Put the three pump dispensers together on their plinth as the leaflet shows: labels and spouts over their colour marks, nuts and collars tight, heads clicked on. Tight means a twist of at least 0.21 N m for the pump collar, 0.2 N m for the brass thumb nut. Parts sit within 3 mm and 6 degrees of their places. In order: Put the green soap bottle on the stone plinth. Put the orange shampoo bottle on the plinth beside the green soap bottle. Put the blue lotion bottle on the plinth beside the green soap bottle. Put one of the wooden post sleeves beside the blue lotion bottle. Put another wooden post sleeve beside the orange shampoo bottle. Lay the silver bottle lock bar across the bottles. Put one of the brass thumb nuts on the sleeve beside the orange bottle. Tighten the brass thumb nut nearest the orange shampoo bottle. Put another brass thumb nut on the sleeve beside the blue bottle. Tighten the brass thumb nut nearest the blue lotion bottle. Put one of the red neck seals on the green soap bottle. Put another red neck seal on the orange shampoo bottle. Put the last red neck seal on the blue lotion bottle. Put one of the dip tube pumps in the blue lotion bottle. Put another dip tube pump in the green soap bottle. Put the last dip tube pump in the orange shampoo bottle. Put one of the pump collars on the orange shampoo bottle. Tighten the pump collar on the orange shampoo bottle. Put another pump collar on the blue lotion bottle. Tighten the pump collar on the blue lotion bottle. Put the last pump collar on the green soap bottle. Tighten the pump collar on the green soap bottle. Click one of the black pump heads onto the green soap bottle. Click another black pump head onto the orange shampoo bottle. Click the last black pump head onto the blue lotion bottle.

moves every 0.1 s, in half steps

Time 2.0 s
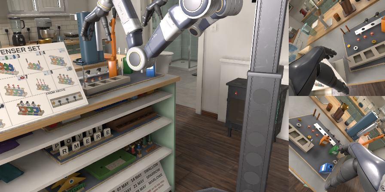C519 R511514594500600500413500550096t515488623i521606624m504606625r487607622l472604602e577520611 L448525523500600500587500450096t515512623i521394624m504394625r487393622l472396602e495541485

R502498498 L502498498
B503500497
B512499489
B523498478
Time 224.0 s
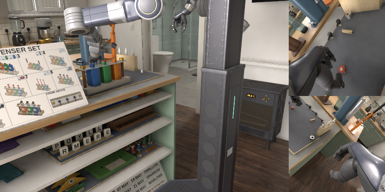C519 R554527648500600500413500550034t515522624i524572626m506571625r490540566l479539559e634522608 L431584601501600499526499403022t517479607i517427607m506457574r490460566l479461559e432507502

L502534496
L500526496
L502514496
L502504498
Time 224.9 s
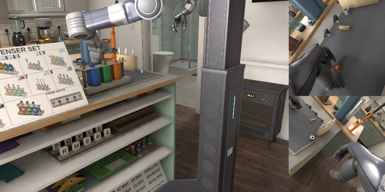C519 R554527648500600500413500550034t515522624i524572626m506571625r490540566l479539559e634522608 L431590601500600500526500403021t517478607i517428607m506457574r490460566l479461559e433511502

hold
Li501505500
L500498498i501505500
Lt501499500i501505500
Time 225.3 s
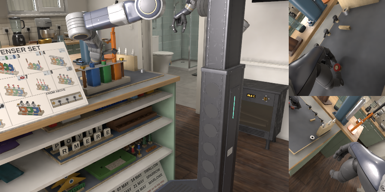C519 R554527648500600500413500550034t515522624i524572626m506571625r490540566l479539559e634522608 L431590601500600501525501403013t517474607i518434608m506457574r490460566l479461559e433511502

Lt501497500i500505500
Lt500496500i500505500
Li500505500
Lt500499499i500501499
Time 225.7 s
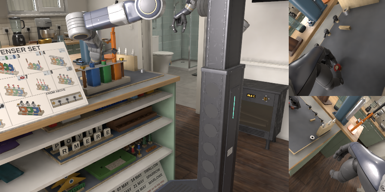C519 R554527648500600500413500550034t515522624i524572626m506571625r490540566l479539559e634522608 L431590601500600501525501403009t517472607i518438608m506457574r490460566l479461559e433511502

Lt501497498i501503498m500500497r500500497l500500498
hold
Lt501496498i501505498m500500497r500500497l501500497
L502494498m500500497r500500497
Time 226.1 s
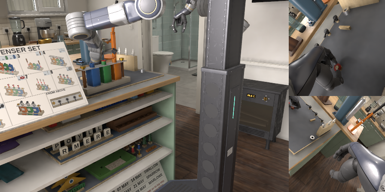C519 R554527648500600500413500550034t515522624i524572626m506571625r490540566l479539559e634522608 L431590601500600501525501403008t518470606i518438608m506457571r490460563l479461557e433511502

L502486498t499497499m500500497l501499498
L500476498m500500497r500500497l500500498e496480502
L502466496t499498499m500500497r500500497l500500498
L507444491500496500500
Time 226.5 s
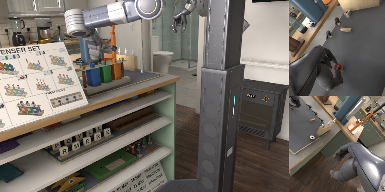C519 R554527648500600500413500550034t515522624i524572626m506571625r490540566l479539559e634522608 L431586601500600500525501403008t518470607i518438608m506457568r490460561l479460555e432507501

L514422483500494500500m500499498r500499498l500499498
L525410471500490500500e491448473
L536412460500486500500e493444471
L546420451500484500500e495448464
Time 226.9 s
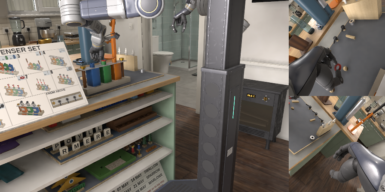C519 R554527648500600500413500550034t515522624i524572626m506571625r490540566l479539559e634521608 L436567596499600501533501406008t518470607i518438608m506456565r490459558l478460553e430496495

L553428445500480498500m500500499r500499499l500499499e499454466
L558436438498478498500
L562450434498476500500
L564470434500476500500
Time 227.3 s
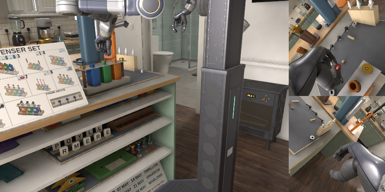C519 R554527648500600500413500550034t515522624i524572626m506571625r490540566l479539559e634521608 L448554583499600501547501412008t518470607i518438608m506456565r490459557l478459552e430488487

L559490440500478498500e501492490
L538512460498486498500
L518526480498492500500
L507520493
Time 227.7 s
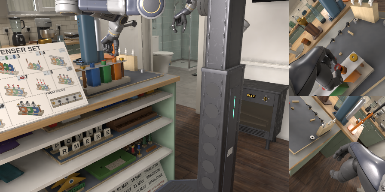C519 R554527648500600500413500550034t515522624i524572626m506571625r490540566l479539559e633521608 L456555574499600501557501418008t518470607i518438608m506456565r490459557l478459552e430489486

hold
hold
L502498496
hold
